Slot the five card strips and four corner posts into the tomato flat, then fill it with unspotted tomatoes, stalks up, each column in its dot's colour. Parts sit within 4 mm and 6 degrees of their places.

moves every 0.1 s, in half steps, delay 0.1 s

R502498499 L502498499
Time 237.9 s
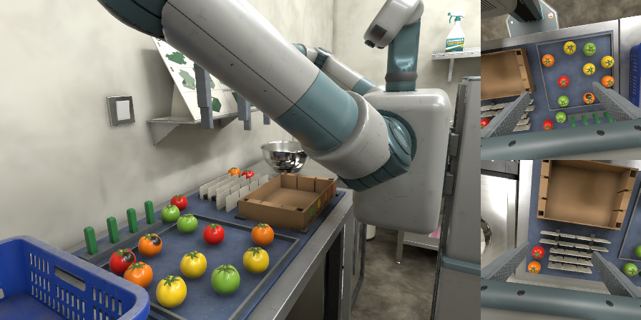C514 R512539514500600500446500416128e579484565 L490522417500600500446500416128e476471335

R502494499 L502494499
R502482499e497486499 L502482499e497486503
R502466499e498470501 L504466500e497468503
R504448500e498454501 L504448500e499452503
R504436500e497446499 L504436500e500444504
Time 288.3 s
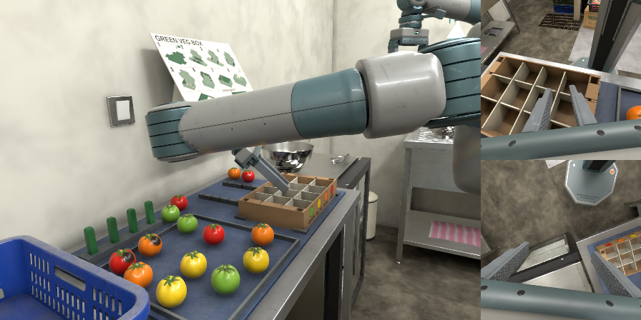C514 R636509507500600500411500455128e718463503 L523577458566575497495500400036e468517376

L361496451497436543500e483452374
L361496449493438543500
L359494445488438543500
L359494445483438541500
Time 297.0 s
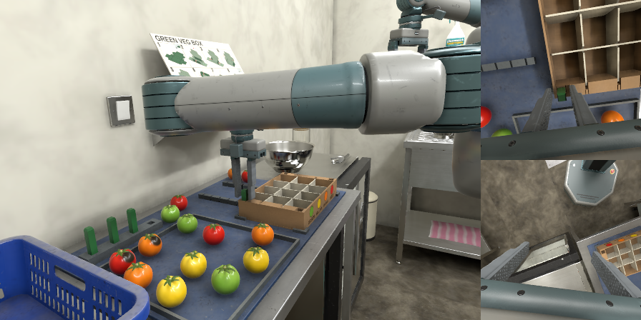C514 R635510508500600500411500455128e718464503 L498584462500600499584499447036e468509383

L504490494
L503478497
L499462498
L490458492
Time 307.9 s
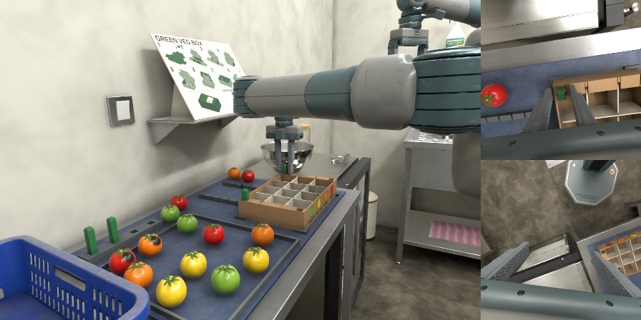C514 R636510507500600500411500455128e718464503 L537584523500600501584500446036e507509442

L498460496
L490448487
L480448470502498499500
L459456439
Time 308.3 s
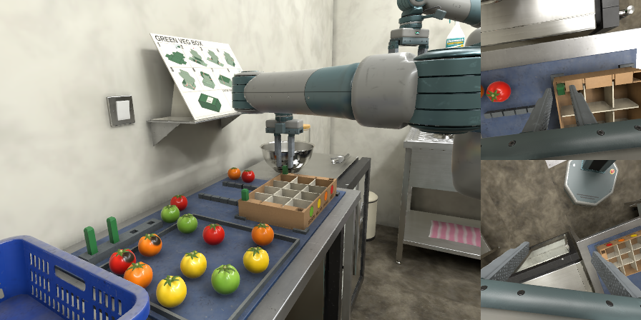C514 R636510508500600500411500455128e718464503 L536577521500600501585501447036e504505441

L441464413503498497500e420478424
L424474396505496496500
L419482388505496496500
L418490386503496497500
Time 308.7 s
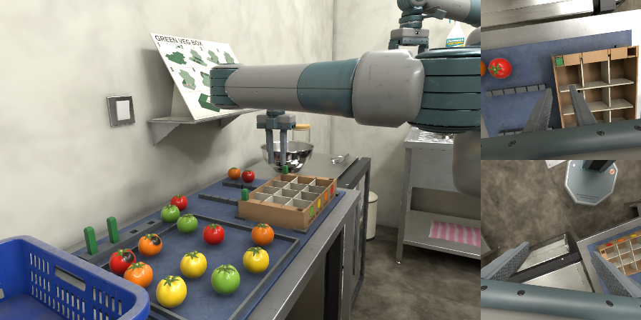C514 R636510507500600500411500455128e718464503 L525572506502600504586501448036e489501425

L418492386503496497500
L417496388503496497500
L415498389503496497500
L413500390
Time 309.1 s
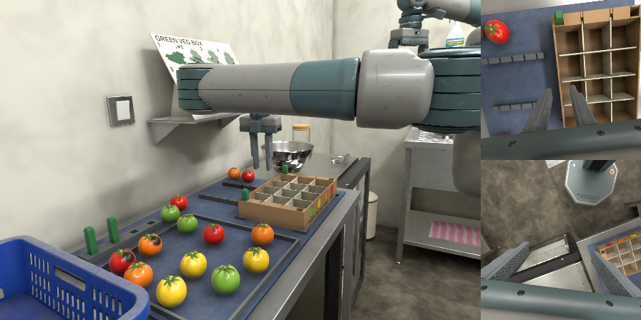C514 R636510507500600500411500455128e718464503 L510571487503600507587500450036e476502404

L412500388501496497500e453500376
L411500391
L408500392
L404500399498498501500
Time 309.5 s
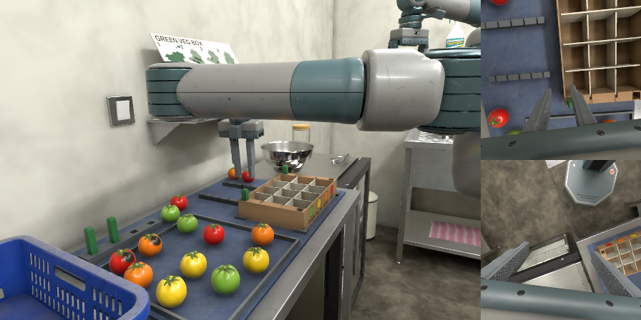C514 R636510507500600500411500455128e718464503 L495571469504600508588500452036e468502382

L398502401496498502500
L394504405493498503500
L392504411492500506500
L386502418490502507500e496500438
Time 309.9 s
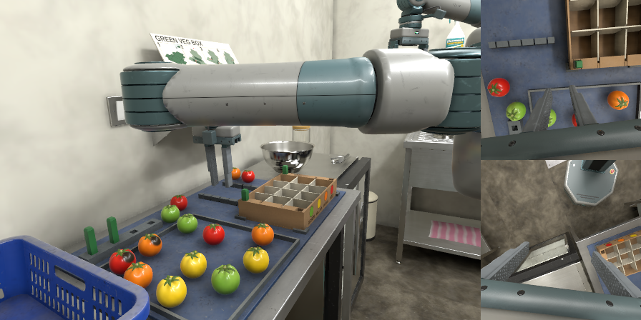C514 R636509507500600500411500455128e718464503 L477572453503600505588500453036e466504365

L381502422488502508500e498498452
L378502428486502508500e499496470
L375504431484502509500e501496482
L373504437483504510500
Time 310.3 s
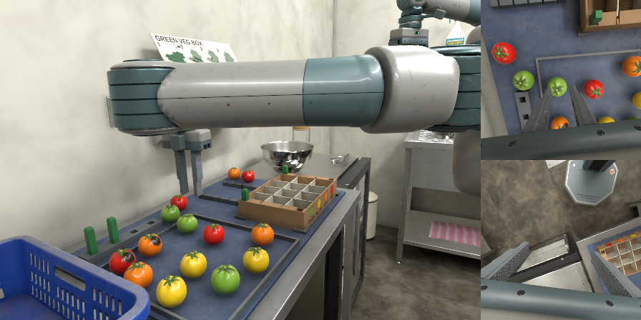C514 R636510507500600500411500455128e718463503 L456573440499600498587500451036e465503357

L370502440481504511500
L369502443482504513500
L368502445482504513500
L371502446482506513500
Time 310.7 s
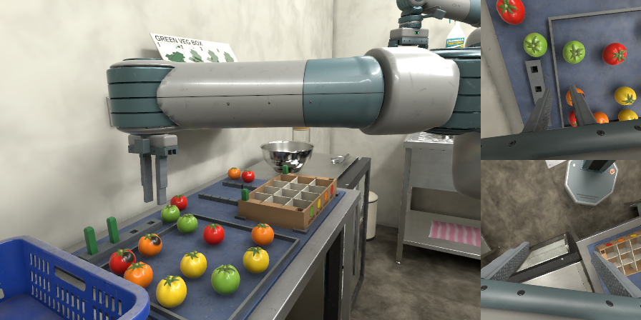C514 R635509507500600500411500455128e718464503 L434574431494599487586499449036e465503358

L377502452482506513500
L399500462484504514500
L426500472488502512500
L458498484493502508500
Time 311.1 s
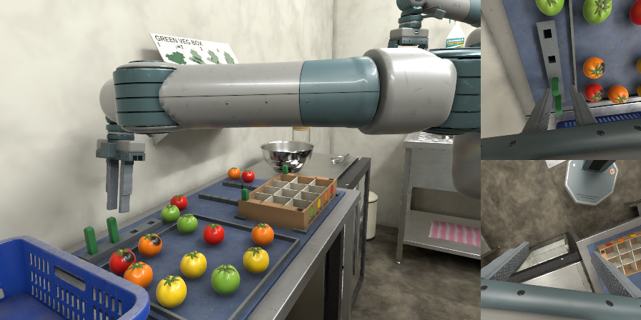C514 R635510507500600500411500455128e718464503 L415574423488597478585499447036e466504363

hold
hold
hold
hold
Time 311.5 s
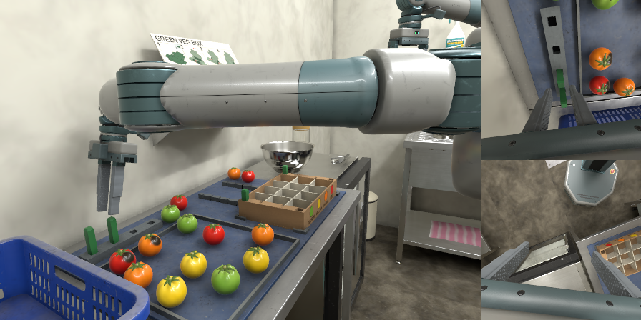C514 R635509507500600500411500455128e718464503 L412574423486596477585500447036e466504365

hold
hold
L505496502
hold
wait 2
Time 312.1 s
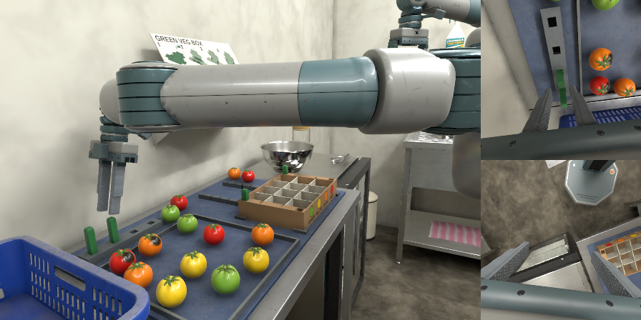C514 R635509507500600500411500455128e718464503 L412574423486596477585500447036e466504365

hold
L504510498
L505522498
L505536498500502500500e502506505
L504538498e501508506
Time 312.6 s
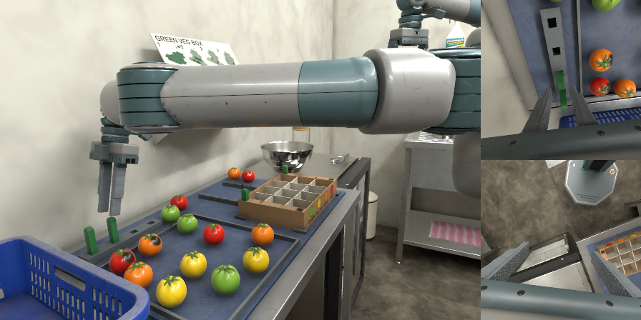C514 R635509507500600500411500455128e718464503 L413577423486596477585500447036e466505365

L504534498
L504526498
L504514498
hold
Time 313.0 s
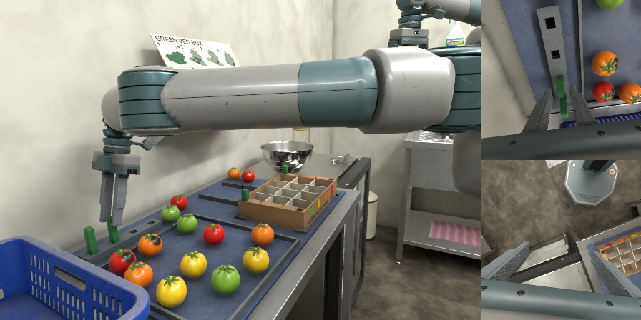C514 R635510507500600500411500455128e718464503 L413583423486596477584500446036e466506365

hold
L504498498501500502464
hold
L502498499
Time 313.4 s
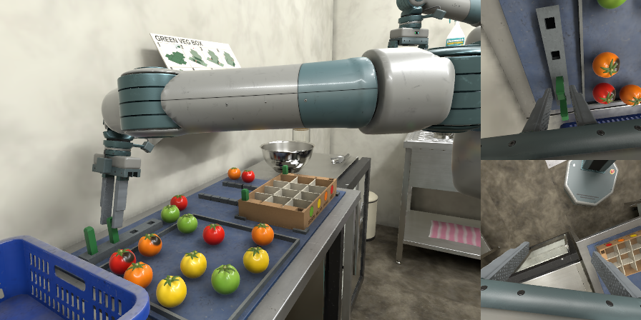C514 R635510507500600500411500455128e718464503 L413583423485596477584500446015e466506365

hold
hold
hold
L504476498
L504456498
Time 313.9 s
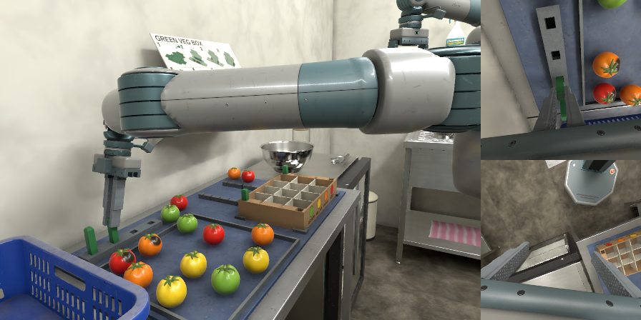C514 R635510507500600500411500455128e718464503 L413583423485596477584500446015e466506365

L509446500500500500500
L520452500
L548464505
L578470509
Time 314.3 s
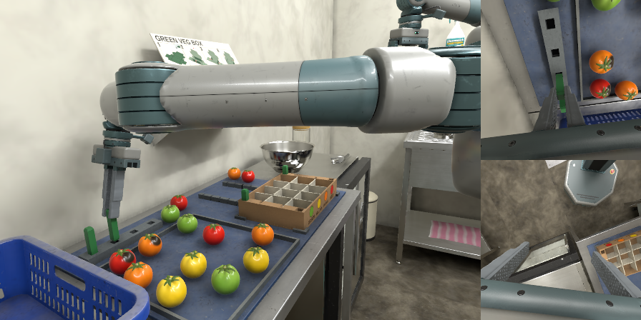C514 R635509507500600500411500455128e718464503 L414576423485596477584500446015e466503363

L611474512
L629472514
L638472514
L642474517
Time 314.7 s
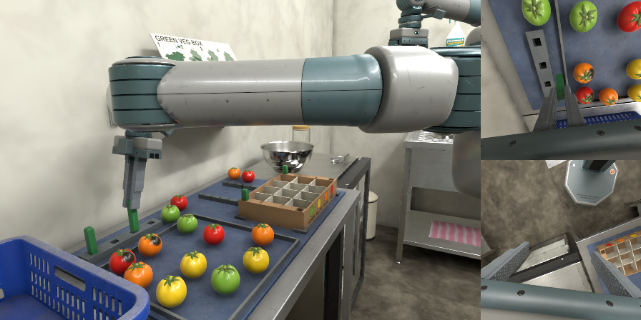C514 R635509507500600500411500455128e718464503 L432572425484596477584501446015e465502358

L643478515e501490506
L643480515e500490515
L643482515e501490526
L643484516e501492537
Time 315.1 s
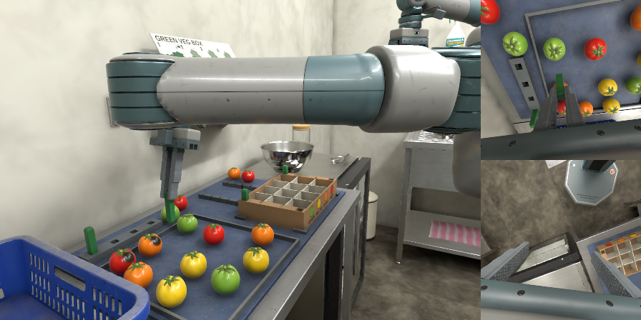C514 R636510507500600500411500455128e718464503 L455568428484596478584501446015e466501358

L645488516e502490543
L646490517
L645492516
L643492516
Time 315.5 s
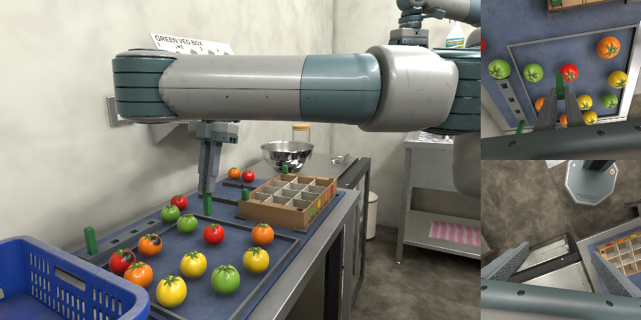C514 R636510507500600500411500455128e718464503 L479566431484596478584501446015e466499366

L643496516
L643496516
L645498516e518492597
L644498514e526488607
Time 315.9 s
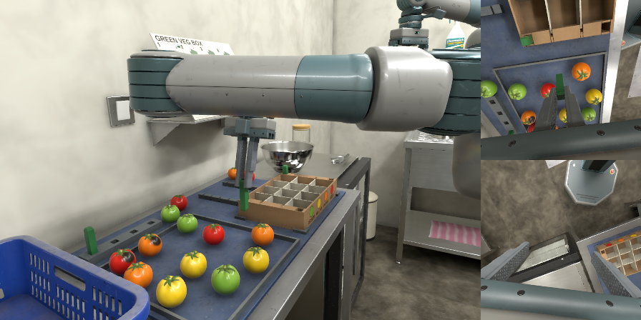C514 R636509507500600500411500455128e718464503 L503566434484596478584501446015e468498380

L643500515e534486614
L634500514
L611498512
L582498507
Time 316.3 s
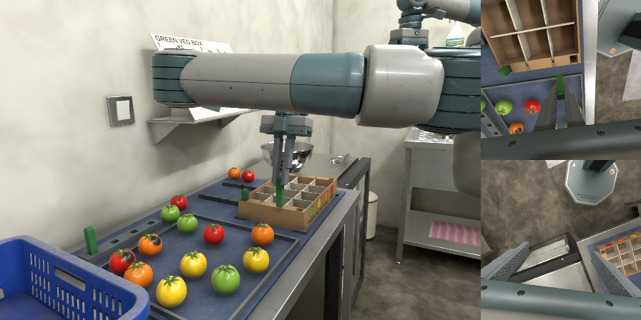C514 R636510507500600500411500455128e718464503 L526566437484596477584501446015e474496398

L547500503
hold
hold
hold
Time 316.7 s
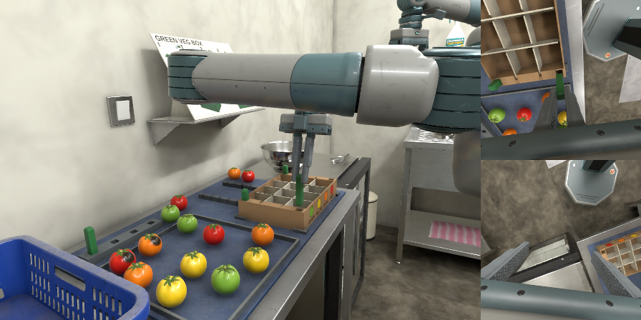C514 R636510507500600500411500455128e718464503 L534566438485596477584500446015e476496403

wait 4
L499498498
hold
hold
L499512498500498500500
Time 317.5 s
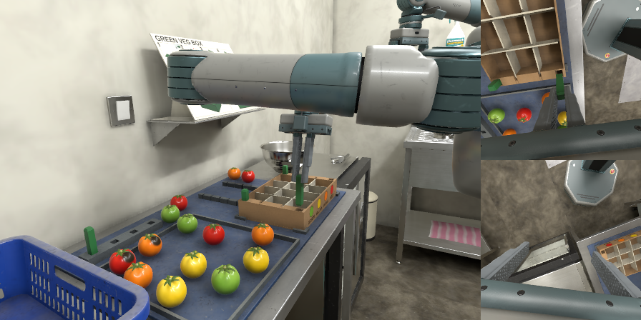C514 R636510507500600500411500455128e718464503 L534566438485596477584500446015e476496403

L497524497
L497538497
L499544498
L501554497
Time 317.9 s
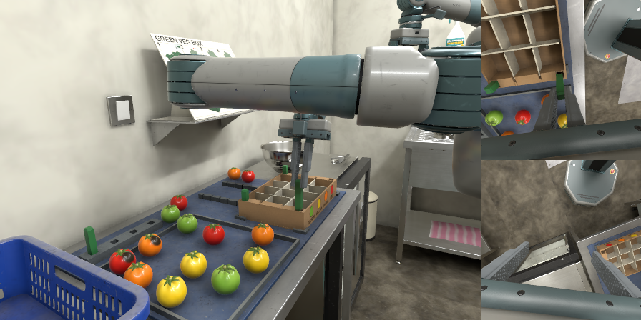C514 R636510507500600500411500455128e718464503 L534571438486596477585500447015e475500403

L499562498
L499566498
L497558497
L498546496
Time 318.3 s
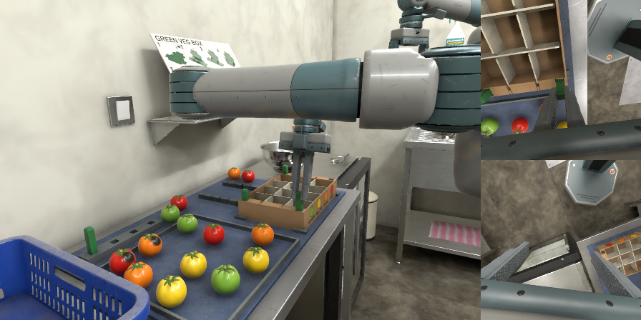C514 R636510507500600500411500455128e718464503 L534580438486596477585500447015e476506403

L498534495
L498524495
Le500504500
hold
